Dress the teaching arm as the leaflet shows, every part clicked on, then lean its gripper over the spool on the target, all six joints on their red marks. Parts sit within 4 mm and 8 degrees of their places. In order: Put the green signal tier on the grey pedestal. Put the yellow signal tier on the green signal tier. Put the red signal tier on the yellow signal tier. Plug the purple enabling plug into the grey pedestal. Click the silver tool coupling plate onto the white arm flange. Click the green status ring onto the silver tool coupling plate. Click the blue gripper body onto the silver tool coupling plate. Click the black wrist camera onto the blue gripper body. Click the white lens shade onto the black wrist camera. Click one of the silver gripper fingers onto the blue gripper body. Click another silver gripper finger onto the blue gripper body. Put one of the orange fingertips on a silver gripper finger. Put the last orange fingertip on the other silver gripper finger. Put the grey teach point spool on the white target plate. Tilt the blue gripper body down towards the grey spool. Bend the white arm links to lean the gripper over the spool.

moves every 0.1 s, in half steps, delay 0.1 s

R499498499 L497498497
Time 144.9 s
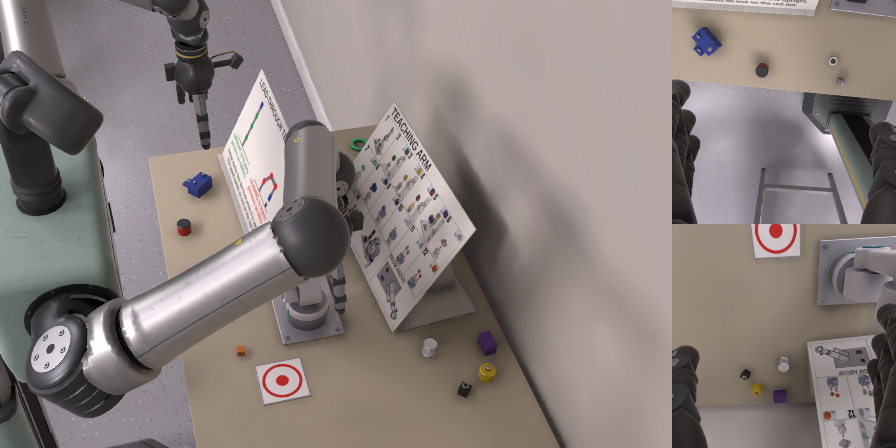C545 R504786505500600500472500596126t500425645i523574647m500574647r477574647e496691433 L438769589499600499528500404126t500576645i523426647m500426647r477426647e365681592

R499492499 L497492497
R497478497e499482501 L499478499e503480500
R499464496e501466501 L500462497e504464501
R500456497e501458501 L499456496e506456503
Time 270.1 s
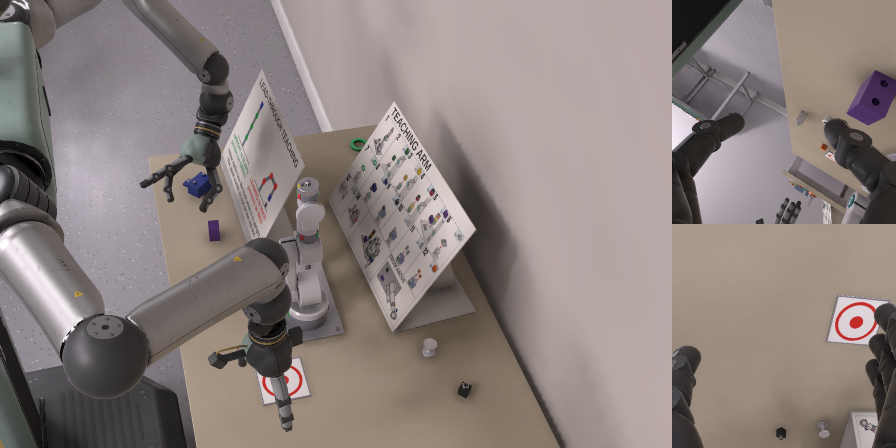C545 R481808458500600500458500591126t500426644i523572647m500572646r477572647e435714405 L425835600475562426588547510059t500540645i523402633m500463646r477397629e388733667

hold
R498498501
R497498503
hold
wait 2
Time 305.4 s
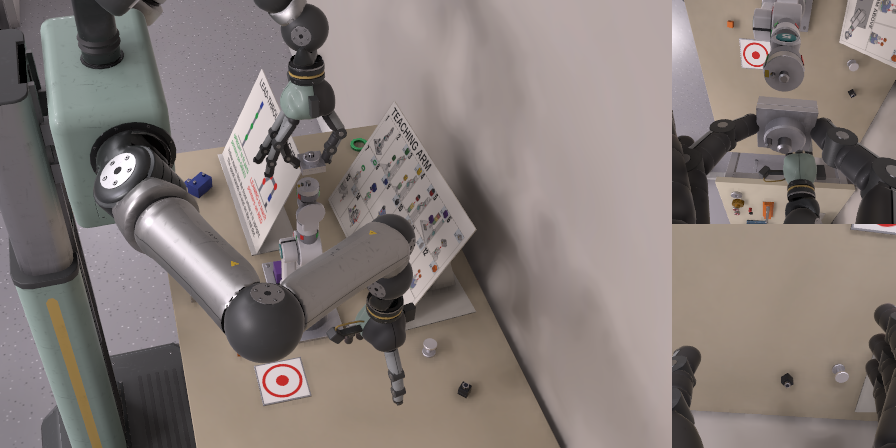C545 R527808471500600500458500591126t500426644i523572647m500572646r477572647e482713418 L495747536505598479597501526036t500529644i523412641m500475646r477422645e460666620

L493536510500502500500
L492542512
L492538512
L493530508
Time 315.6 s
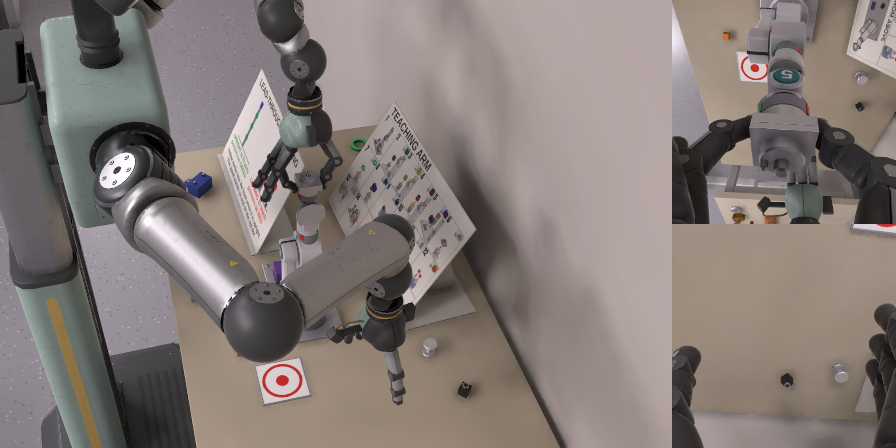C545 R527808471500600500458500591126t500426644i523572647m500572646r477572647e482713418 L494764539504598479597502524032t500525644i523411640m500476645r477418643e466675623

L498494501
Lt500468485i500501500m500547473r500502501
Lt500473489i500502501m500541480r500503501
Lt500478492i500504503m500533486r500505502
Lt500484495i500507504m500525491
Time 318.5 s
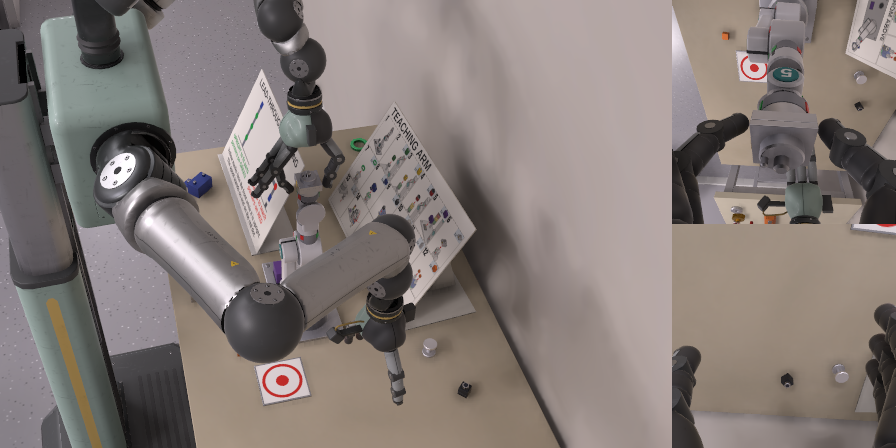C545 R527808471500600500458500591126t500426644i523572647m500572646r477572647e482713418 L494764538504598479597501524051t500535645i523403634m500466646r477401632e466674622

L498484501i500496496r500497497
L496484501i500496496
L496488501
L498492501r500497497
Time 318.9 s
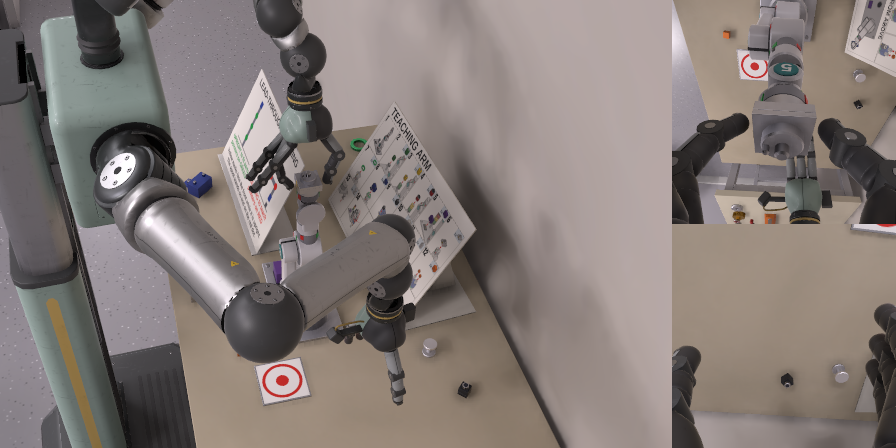C545 R527808471500600500458500591126t500426644i523572647m500572646r477572647e482713418 L494761538504598479597501524051t500535645i523400631m500466646r477399631e465673623

hold
hold
Lt500499500m500501500r500497498
Lt500495500m500505500
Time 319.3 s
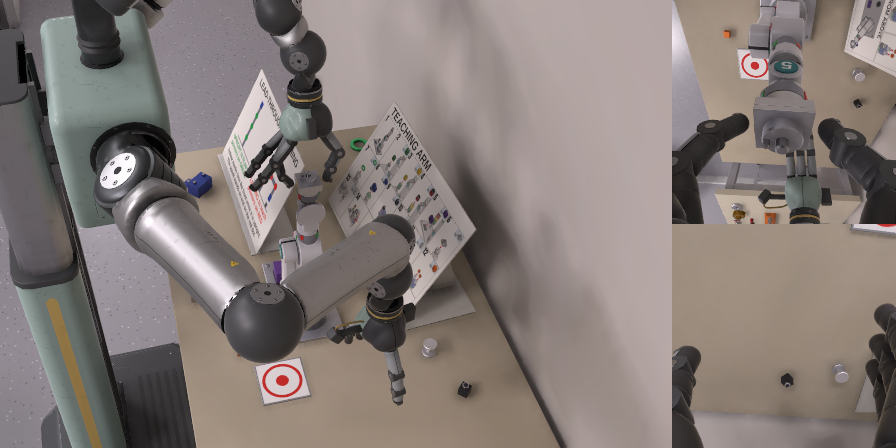C545 R527808471500600500458500591126t500426644i523572647m500572646r477572647e482713418 L494760538504598479597501524051t500535645i523398629m500466646r477400631e465673623

hold
Lt500495500m500505500
Lt500495500m500505500
Lt500495500m500505500
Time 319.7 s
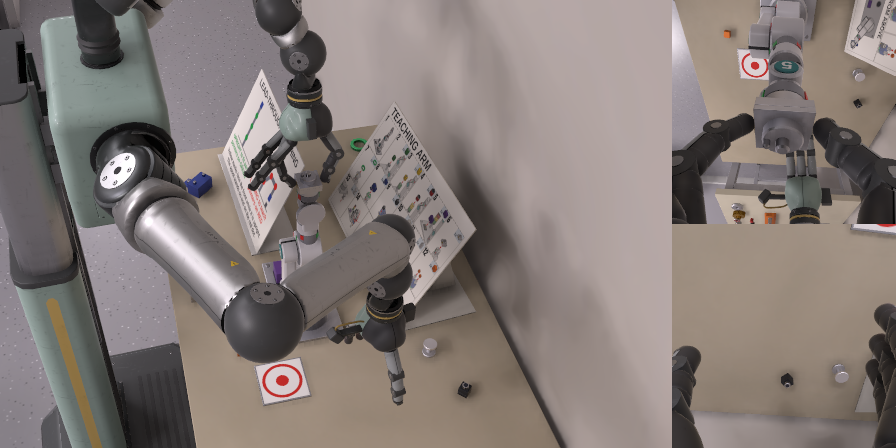C545 R527808471500600500458500591126t500426644i523572647m500572646r477572647e482713418 L494760538504598479597501524042t500531645i523398629m500471646r477398629e465673623

Lt500495500m500499500
Lt500494499i500501501m500510498r500501501
Lt500480493i500504503m500532487r500505504
Lt500467485i500506505m500549473r500506505
Lt500464482i500506505m500552468r500506505
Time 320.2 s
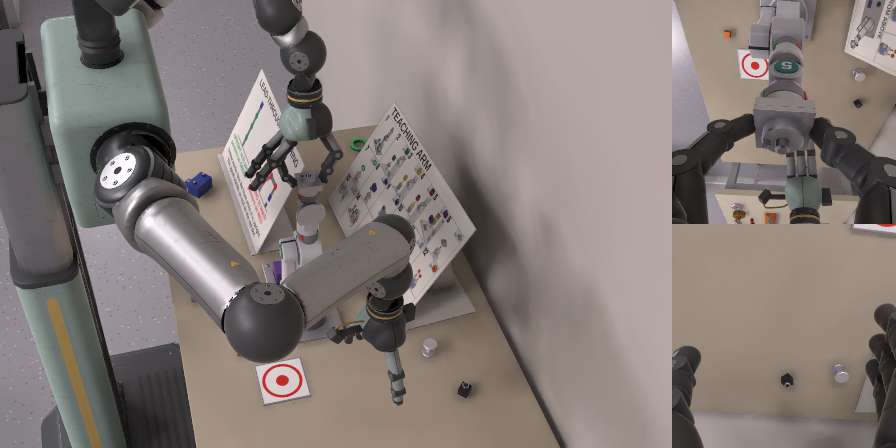C545 R527808471500600500458500591126t500426644i523572647m500572646r477572647e482713418 L494760538504598479597501524036t500527645i523400631m500474646r477400631e465673623

Lt500463481i500506505m500552467r500506505
Li500506505r500506505
Lt500464482i500507504r500507505
Li500507504r500507504
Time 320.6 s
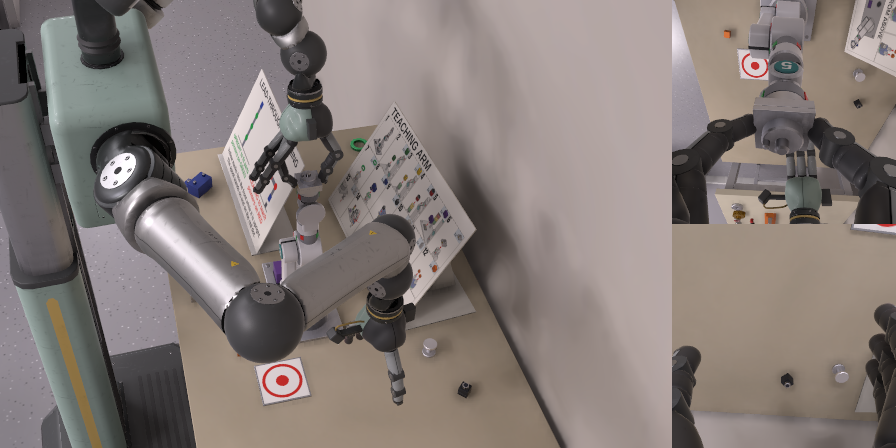C545 R527808471500600500458500591126t500426644i523572647m500572646r477572647e482713418 L494760538504598479597501524035t500526644i523407637m500474646r477407637e465673623

Li500507504r500505503
Li500507504r500506503
L495498503i500506504r500507504
Li500506503
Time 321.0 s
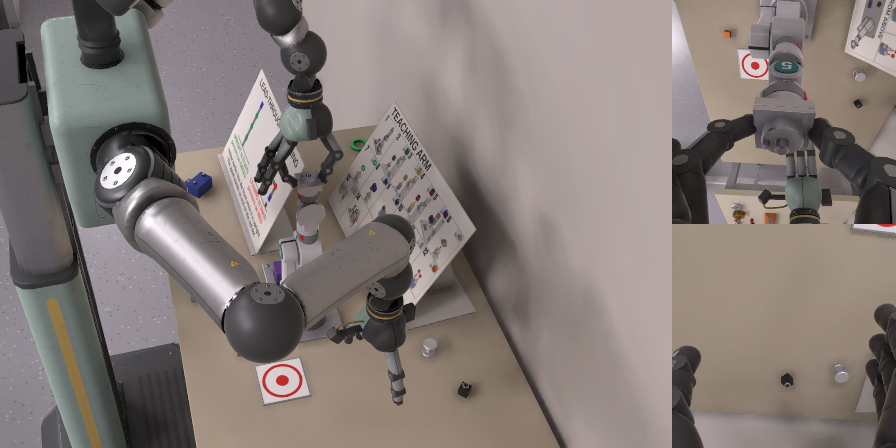C545 R527808471500600500458500591126t500426644i523572647m500572646r477572647e482713418 L494760538504598479597501524035t500526644i523416642m500474646r477414641e465673623

Li500506503r500505503
hold
hold
hold
L495496503
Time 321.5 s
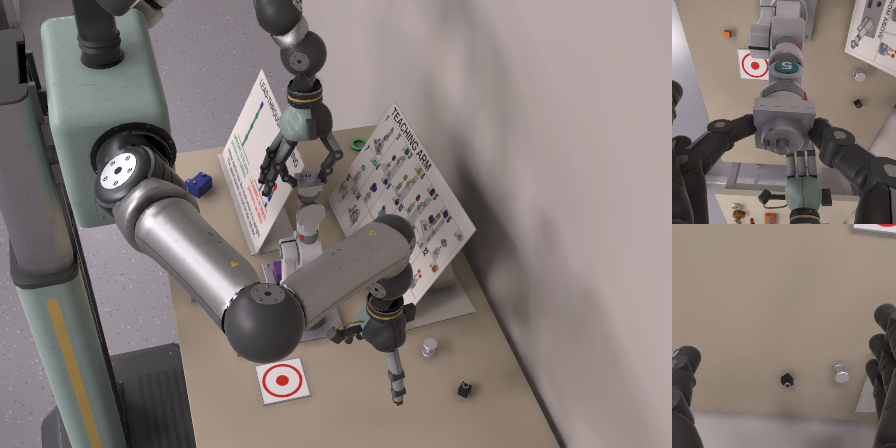C545 R527808471500600500458500591126t500426644i523572647m500572646r477572647e482713418 L494760538504598479597501524035t500526644i523422645m500474646r477421645e465673623

L495494503
hold
L496494501
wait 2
L496496501t500480493m500530488
L495498503t500500499m500501500
Lt500501500m500500501
Lm500499500
L498500501t500499500
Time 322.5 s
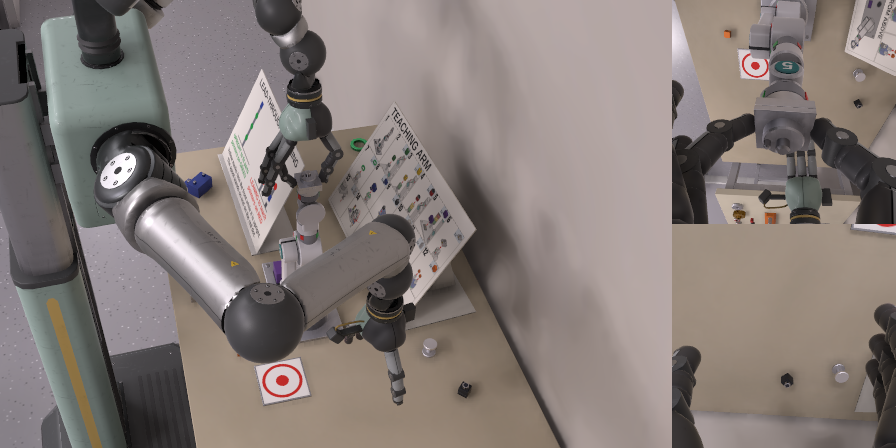C545 R527808471500600500458500591126t500426644i523572647m500572646r477572647e482713418 L494760538504598479597501524039t500529644i523422645m500472647r477421645e465673623

L498498501t500499500m500499500
L498482501t500504500i500498499m500496500r500498499
L498464501t500506500i500488493m500494500r500488493e484480497
L496448501t500506500i500483491m500495500r500483489
L495442503t500504500i500484490m500498500r500484489
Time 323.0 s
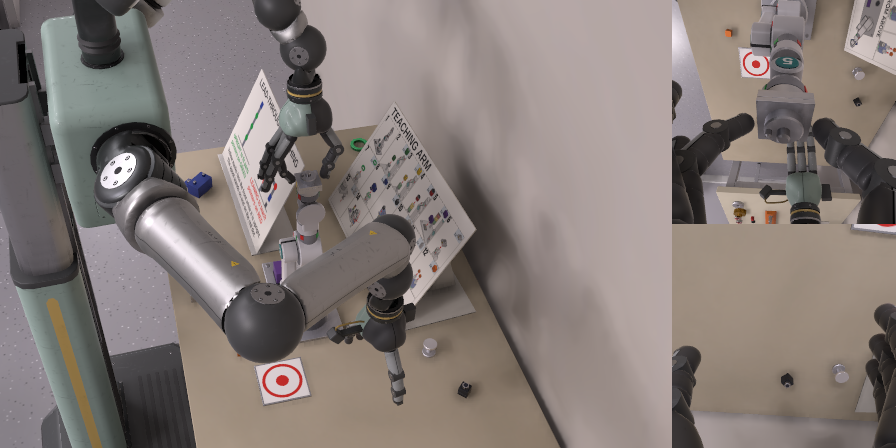C545 R527808471500600500458500591126t500426644i523572647m500572646r477572647e482713418 L494756538504598479597501524045t500532645i523419644m500469647r477418643e463671623

L497450503t500502500i500487491r500489492
L498468501i500495496r500492494
L498484499r500495496
Li500496496
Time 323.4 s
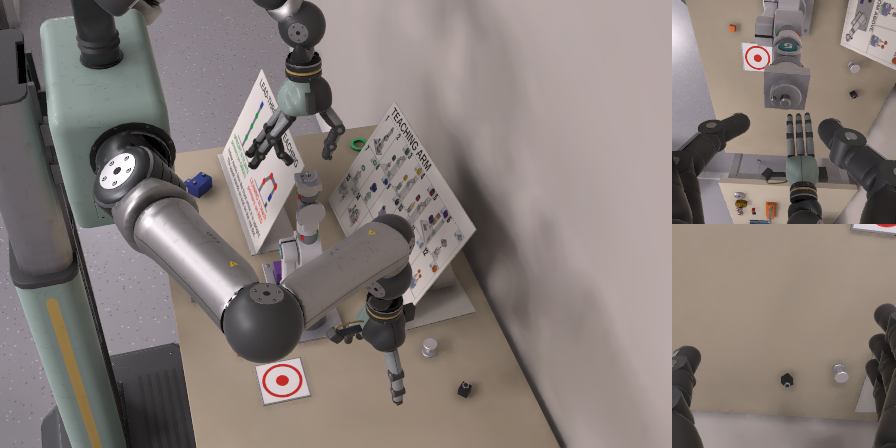C545 R527808471500600500458500591126t500426644i523572647m500572646r477572647e482713418 L494746538504598479597501524051t500535644i523402634m500467647r477400632e459666623

Li500496497r500499499
Li500496496
hold
Li500498498r500498498
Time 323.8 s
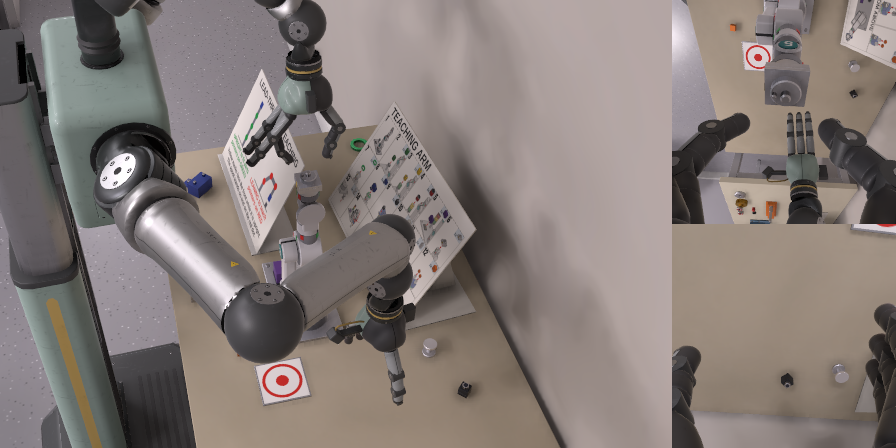C545 R527808471500600500458500591126t500426644i523572647m500572646r477572647e482713418 L494746538504598479597501524051t500535644i523399631m500467647r477399631e459666622

L497500503
hold
L498500501
hold
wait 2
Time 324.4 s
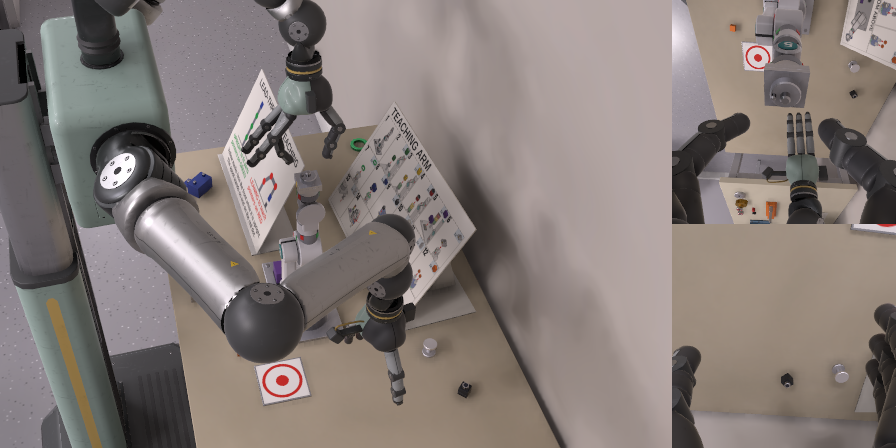C545 R527808471500600500458500591126t500426644i523572647m500572646r477572647e482713418 L494746538504598479597501524051t500535644i523397629m500467647r477399631e459666623

Lt500502501m500498500
Lt500512504m500488503
Lt500522504m500474503
Lt500532501m500466500
Lt500529498m500471497
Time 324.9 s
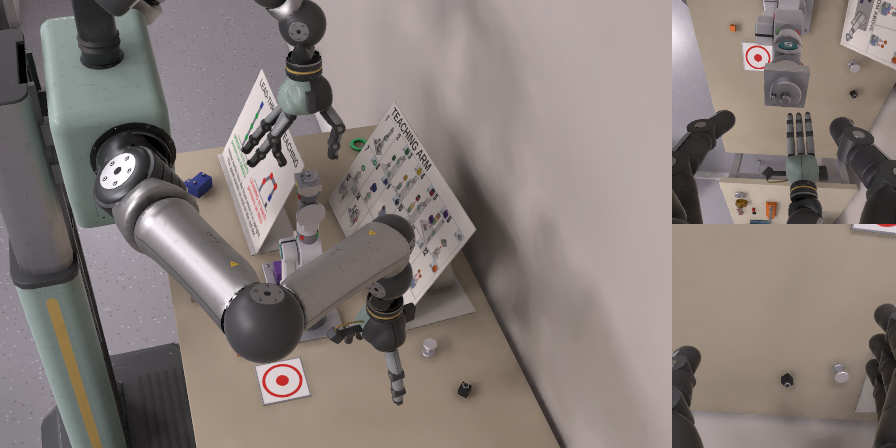C545 R527808471500600500458500591126t500426644i523572647m500572646r477572647e482713418 L494746538504598479597501524082t500549648i523397629m500449650r477399631e459666623

hold
Lt500512497
hold
hold
